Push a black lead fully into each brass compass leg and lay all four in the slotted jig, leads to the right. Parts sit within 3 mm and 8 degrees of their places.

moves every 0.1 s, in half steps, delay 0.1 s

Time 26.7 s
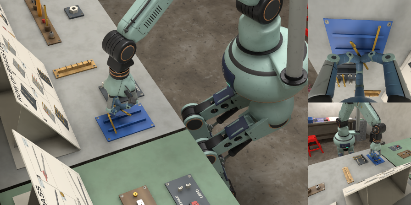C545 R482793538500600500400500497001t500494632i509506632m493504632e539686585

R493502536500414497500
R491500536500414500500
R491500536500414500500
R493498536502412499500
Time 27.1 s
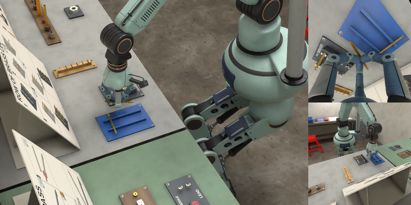C545 R480793546500600500423500437001t500494632i509506632m493504632e538684589

R493500536502414499500
R493500536500414500500
R491500536500414500500
R491500536502412499500
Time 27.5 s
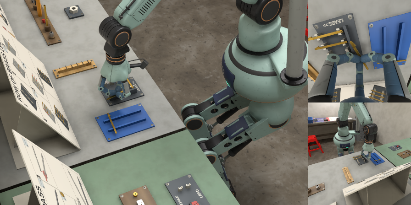C545 R479793554500600500477500403001t500494632i509506632m493504632e538682593

R491500536502414499500
R492500535500414500500
R493500536500414500500
R495500535500416500500
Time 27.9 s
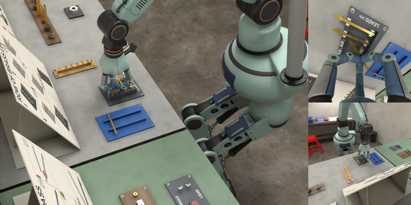C545 R477793562500600500541500409001t500494632i509506632m493504632e538681597

R492502532501424502500
R495504525501440502500
R495506517502456499500
R498506510502474499500
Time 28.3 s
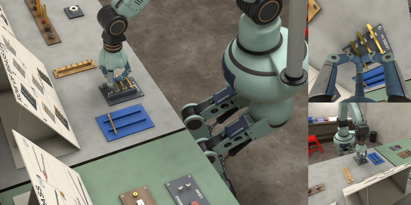C545 R476794568500600500581500441001t500494632i509506632m493504632e538680600

R498506504500490500500
R501504502
hold
hold
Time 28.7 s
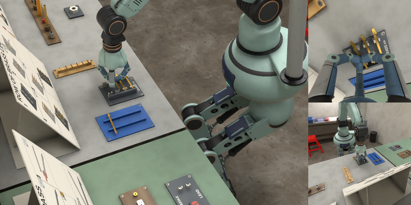C545 R475795569500600500585500448001t500494632i509506632m493504632e537681600

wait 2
R499502498
R499506498
R497510500500502500500
R497512500
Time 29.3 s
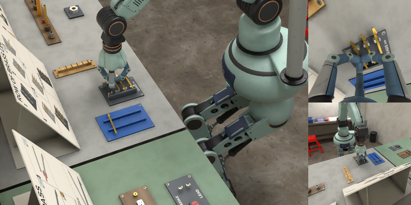C545 R475796569500600500585500448001t500494632i509506632m493504632e537681600

R499512498
R500510500
R500508500
Ri496497497
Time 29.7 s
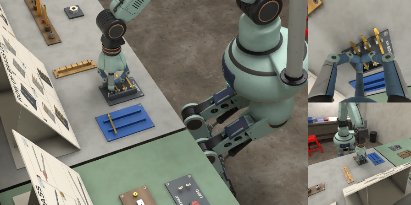C545 R475798568500600500585500447001t500494632i509506632m493504632e536682599

R500502500t500501499i498498498m502499498
Rt500496500i500500499m498501500
Rt500493500i502501500m496503500
Ri503501501m496503501
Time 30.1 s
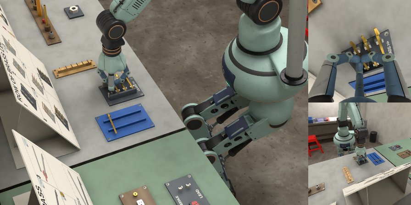C545 R475799568500600500585500447003t500492632i509506632m492504632e536682599

Rt500496500
Rt500497501
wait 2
R500496500
R499490498
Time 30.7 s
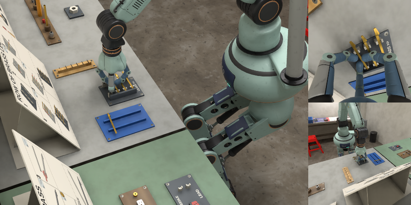C545 R475799568500600500585500447011t500487632i512507633m489507633e536682599

R500482490500502500500
R501480479t500498500i503501500m497502500
R502482458500504500500
R501486438500506500500i502501500
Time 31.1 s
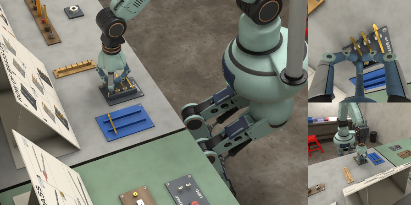C545 R475795566500600500584500446012t500485633i512507633m488507633e537681599

R501494419500506500500
R501502406500508500500
R502504398500508500500
R500504399498508501500
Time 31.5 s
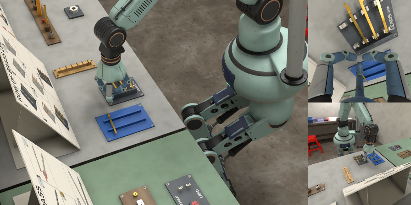C545 R475794549500600501581500442017t500484633i514508633m486509633e536686591

R501502412497508500500
R502502423497506500500
R501502445498504501500
R501502466500504500500
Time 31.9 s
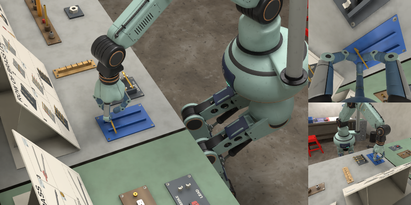C545 R476794530500600500578500437017t500484633i514508633m486509633e534694581

R499502483
R499500496
hold
hold
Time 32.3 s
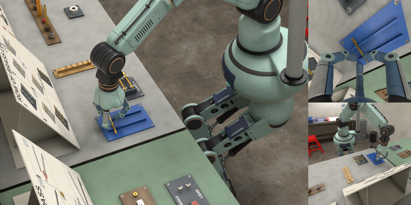C545 R476794525500600500577500436017t500484633i514508633m486509633e534696578

hold
R500506500
R500510500
R503516500
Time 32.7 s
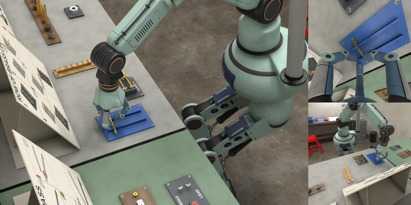C545 R476795525500600500577500436017t500484633i514508633m486509633e534696578

R503522500
R502522499
R500518500
R500510500
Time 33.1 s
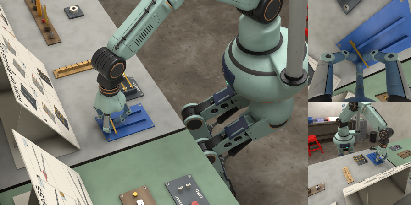C545 R476799525500600500577500436017t500484633i514508633m486509633e533698577

R501508502
Rt500506500i495497500m503497501
Rm503498501
hold
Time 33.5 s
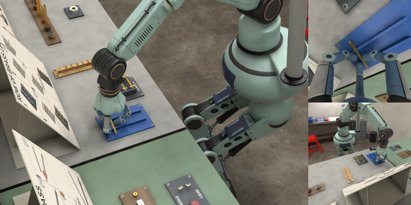C545 R476800525500600500577500436012t500487633i512507633m488507631e533698577

Rt500505500i495497500m503499502
R500504500t500505500i499500500
Rt500505499i500500499m503498501
Rt500505499m504498500
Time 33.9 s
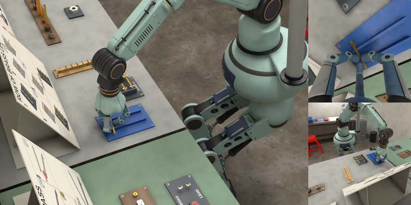C545 R476800525500600500577500436005t500492633i510506634m491505632e533698577

Rm504498500
hold
Rt500501499m500499500
Rt500503498i496497497m503498498
Rt500504497i494496496m504497497
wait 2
R500502500
R500498500
R500488503
